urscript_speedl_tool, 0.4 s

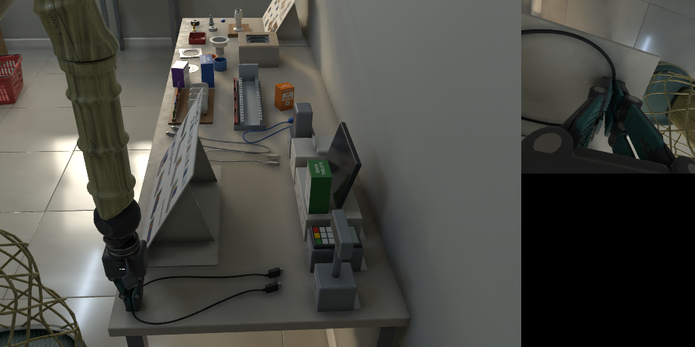R -264 836 713, 0 100 0, -100 0 -5, 4. Base. Camera 853, 1 58 82, 100 -1 0

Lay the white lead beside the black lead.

speedl(in_tool([0.000, 0.020, -0.004, -0.02, 0.00, 0.00]), a=5)
rq_move(255)
set_base([0.000, 0.000, 0.000])
